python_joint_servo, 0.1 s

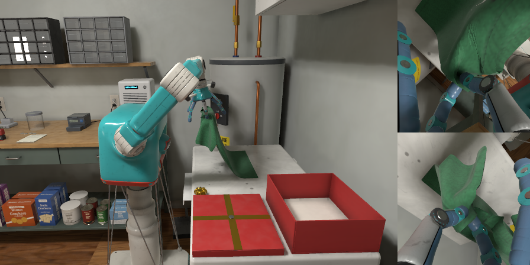R joints 134 57 -79 111 125 -91 -7, 345 -104 265, 20 1 -98, -1 100 0, 0, tips 0 -2 122, 75 0 122, 0 12 124, -76 0 122. L joints 123 50 -62 110 -62 101 3, 341 88 266, 21 0 -98, 1 -100 1, 1, tips 0 3 123, 82 0 119, 0 -12 123, -82 0 119. Torso joints 328. Base. Camera 306 -1214 529, 0 96 -29, 100 -1 -2
right.servo_j([2.347, 0.995, -1.381, 1.937, 2.177, -1.589, -0.123])
right.gripper.move(0.000)
right.move_thumb(0.000, -0.002, 0.122)
right.move_index(0.075, 0.000, 0.122)
right.move_middle(0.000, 0.012, 0.124)
right.move_ring(-0.076, 0.000, 0.122)
left.servo_j([2.142, 0.880, -1.086, 1.914, -1.080, 1.769, 0.044])
left.gripper.move(0.001)
left.move_thumb(0.000, 0.003, 0.123)
left.move_index(0.082, 0.000, 0.119)
left.move_middle(0.000, -0.012, 0.123)
left.move_ring(-0.082, 0.000, 0.119)
torso.move(0.328)
base.move(0.000, 0.000, 0.000)

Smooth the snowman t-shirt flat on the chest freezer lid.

right.servo_j([2.410, 1.006, -1.359, 1.914, 2.176, -1.628, -0.116])
right.move_thumb(0.000, 0.032, 0.087)
right.move_middle(0.000, -0.034, 0.070)
left.servo_j([2.249, 0.905, -1.118, 1.892, -1.057, 1.770, 0.025])
left.gripper.move(0.000)
left.move_thumb(0.000, -0.032, 0.087)
left.move_index(0.084, 0.000, 0.117)
left.move_middle(0.000, 0.032, 0.071)
left.move_ring(-0.085, 0.000, 0.117)
torso.move(0.327)
